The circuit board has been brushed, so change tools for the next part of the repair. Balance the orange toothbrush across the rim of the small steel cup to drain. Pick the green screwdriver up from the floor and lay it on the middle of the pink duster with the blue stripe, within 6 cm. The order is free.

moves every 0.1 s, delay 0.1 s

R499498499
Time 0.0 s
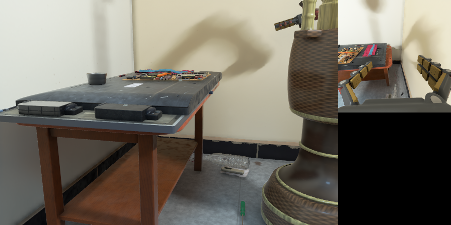C512 R660470704410528533534498594132e704359635

R499500499
R500506499e500510502
R500515499e500518502
R499522498e500524503
R499523499e501525504
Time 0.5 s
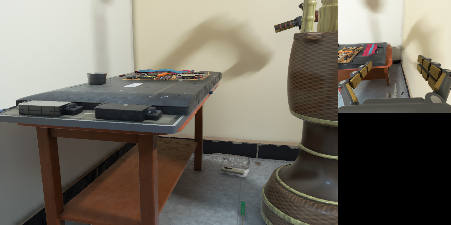C512 R660474704410528533534498594132e704362635

R499523499e501525504
R500521499e500524503
R499520499e500523502
R499519499e500522502
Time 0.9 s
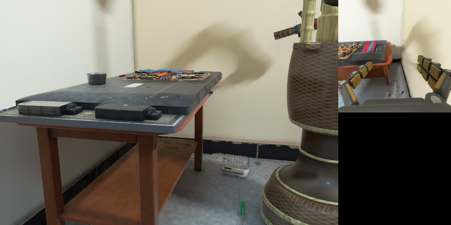C512 R660484704410528533534498594132e705372636

R499517499e499521501
R500517499e500521501
R500515499e499519500
R499509499e498514498
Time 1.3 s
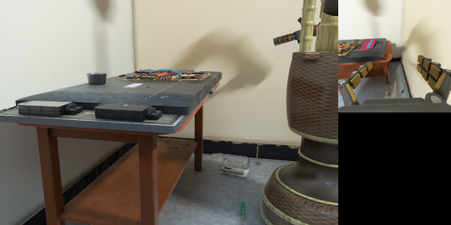C512 R660492704410528533534498594132e704381636

hold
hold
R500498499
hold
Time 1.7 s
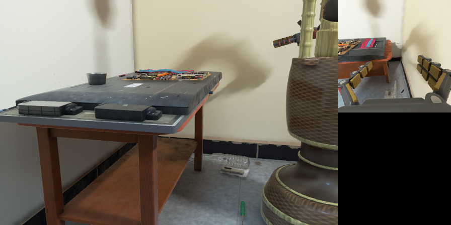C512 R660495704410528533534498594132e704384634

hold
R496506494500499497460
R493514487499498493460
R488524480498497489460
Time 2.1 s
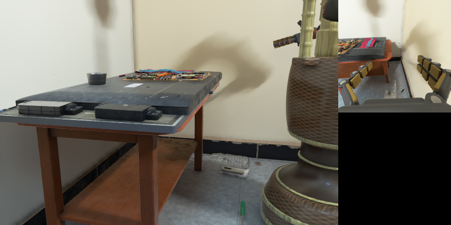C512 R660497703410530533533498594132e704384635

R485532475498496486500
R482539472497496484460
R481541471496496482460
R479542470496494482460
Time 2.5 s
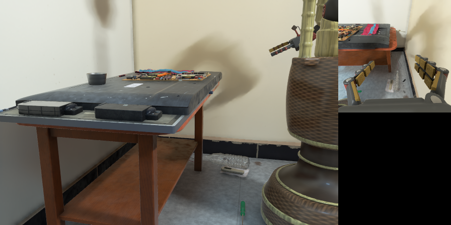C512 R654510694416547527528495596118e699383634

R479542470497493482460
R480543472498493482460
R481544473498492483460
R483545474499491484460
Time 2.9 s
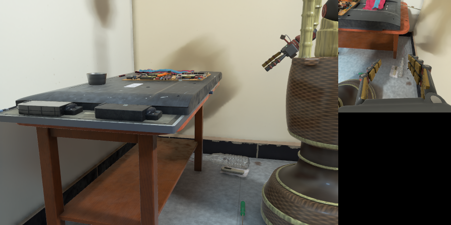C512 R645530681429568517517494598081e688384635

R485546474500489486461
R487546475500488488500
R487546476501488490500
R486546476501488492500
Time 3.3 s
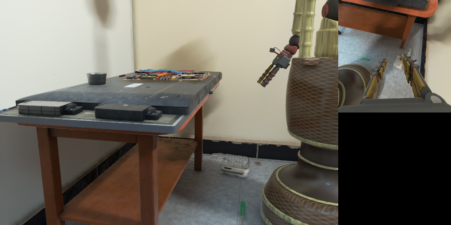C512 R638550671443582505500493600045e677392642

R486546475501487494500
R486546476501487497500
R486546475501488498500
R485545475501488499500e478544516
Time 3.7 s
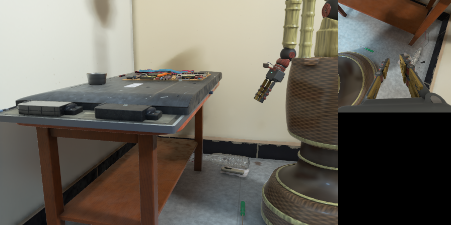C512 R632571660450587496480493598033e668408649

R485544475501488500500
R485545476501488501500
R484545476502488502500
R484545475502488502500
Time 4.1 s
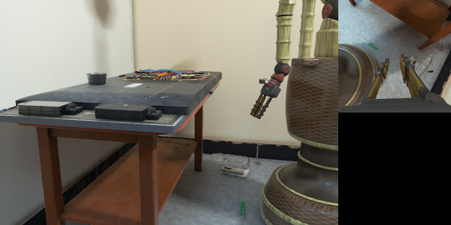C512 R625591650452587487462493592033e659427654

R484544474502488502500
R484543474502488502500
R484543473501488502500
R484542472502488502500
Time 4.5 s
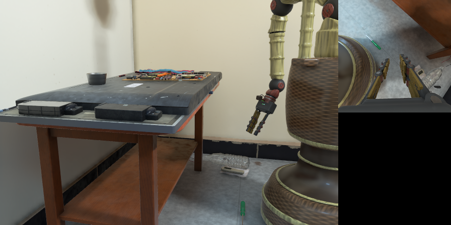C512 R618612639453586480446490583033e649448654

R483541471502487502500
R484540469502486501500
R484540469502485499500
R485540469502484498500
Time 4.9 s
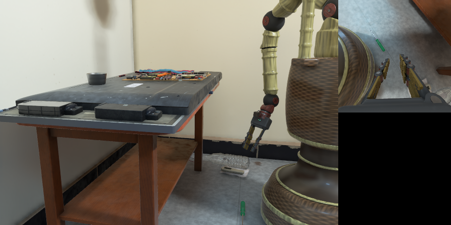C512 R610631627456586473430487571033e638467650

R485540469502483498500
R487542469501483498500
R487543471500483498500
R488543472500484498500
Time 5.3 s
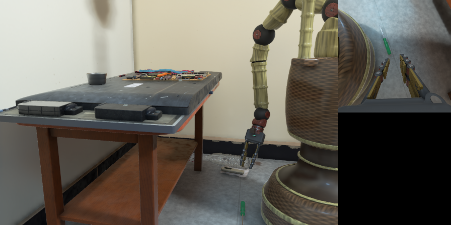C512 R604649613468588464414489550033e624485641

R489543473500485498500
R490541475499487499500
R491537478499490500500
R494527484500495500500
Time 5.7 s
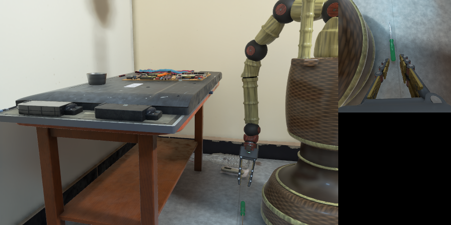C512 R599669602480588457405493530033e613504631

R496518490500498500500
R497508496
hold
hold
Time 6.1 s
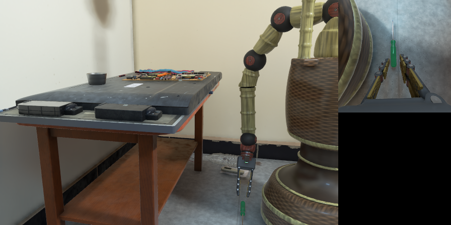C512 R597678597483587455403494524033e611514625

R501498500
hold
hold
R501497500
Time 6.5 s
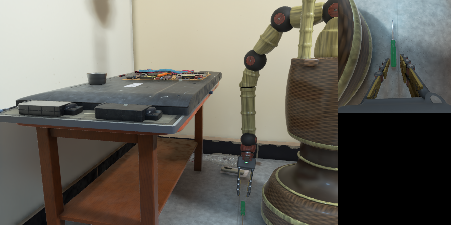C512 R597678597482588455403493525033e611513625

hold
hold
hold
R499503495
R498508489
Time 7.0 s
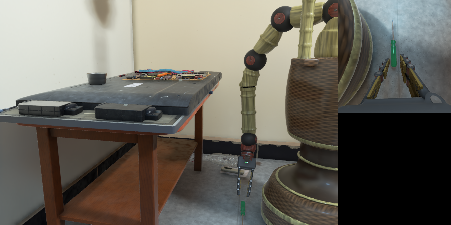C512 R597678597482588455403493525033e611513625

R498514484
R497518483
R498517485
R498513490
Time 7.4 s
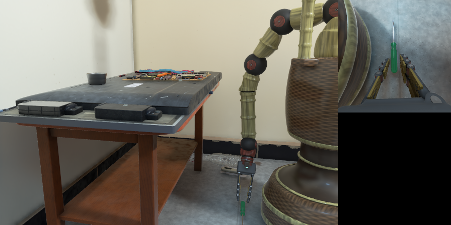C512 R596684591483588455403494525033e611519619

R498508495
R499505497
R500502498
hold
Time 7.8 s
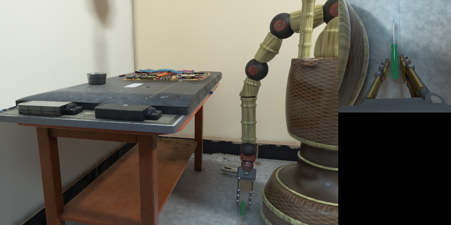C512 R595689588483588455403493525033e611524616

hold
R499498500500500501478
hold
hold
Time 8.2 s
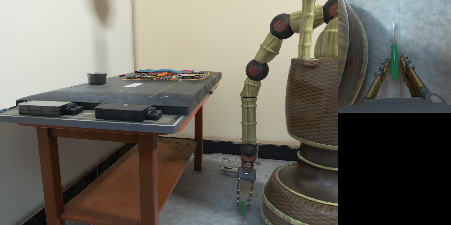C512 R595689588482587455403493525033e611525615

hold
hold
hold
hold
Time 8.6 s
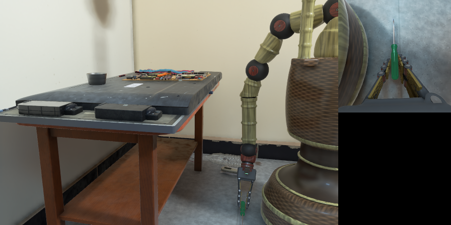C512 R595689588482587455403493525023e612525615

hold
hold
hold
hold
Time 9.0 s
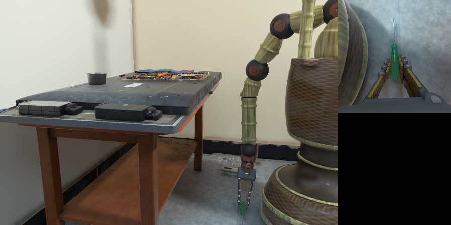C512 R595689588482587455403493524022e612525615

hold
hold
hold
R500491500500501500500
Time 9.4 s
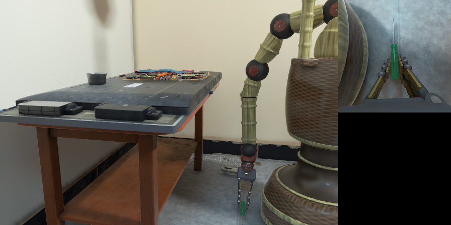C512 R595689588482587455403493525021e612525615

R500481500
R498469501501502501500
R497461501501504501500
R495453501500505501500
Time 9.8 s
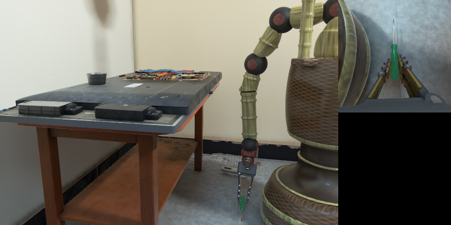C512 R594680588480588457404491527021e610517616

R494447501499506502500
R493444502499507503500
R493444502499507503500
R491444504499506502500
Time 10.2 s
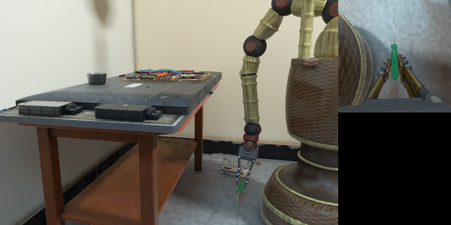C512 R592658589473587460408488537021e608496618

R491444505498505501500
R492445507
R493445508498502500500
R494444508498501500500
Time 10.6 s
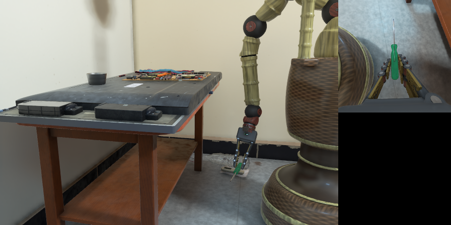C512 R589638591469587461410487542021e608474620

R497444507498501499500
R499444507498501499500
R499444507498501499500
R500444507498501499500
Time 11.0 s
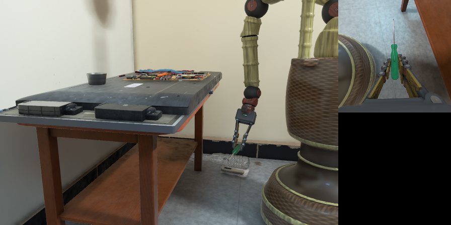C512 R587611595469586460411489545021e609450622

R501444507499502499500
R501444507499502499500
R501444506499502499500
R501444507499502499500
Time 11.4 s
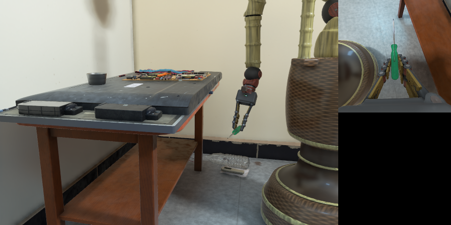C512 R588588598468586460413490548021e613427621

R501444508498503499500
R501444509498503499500
R500444509498504499500
R500444510499504499500
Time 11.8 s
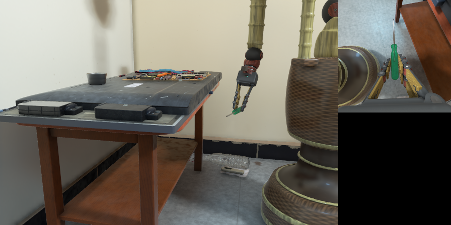C512 R588565601468586461415492552021e621405618

R500444511499504499500
R499445514498506499500
R497446516497507499500
R495447519497508499500
